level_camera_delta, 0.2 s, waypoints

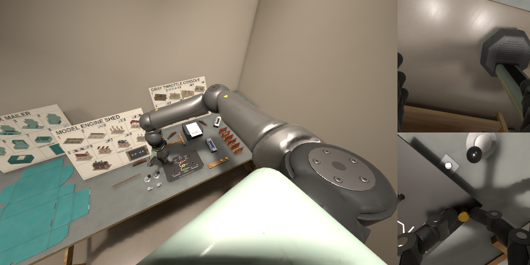R -193 683 376, 1 100 1, -95 0 32, 13, tips 0 -16 145, 23 84 143, 0 15 147, -23 85 142. L -547 358 -134, 0 100 0, 82 0 57, 126, tips 0 76 145, 23 -74 147, 0 -74 147, -23 -74 147. Base. Head -34 49. Camera 741, 0 75 66, 100 0 0

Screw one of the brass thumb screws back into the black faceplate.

R500500501500443499504t500499500i500502499m500502500r500502500 L500500501500500500500 B500500500
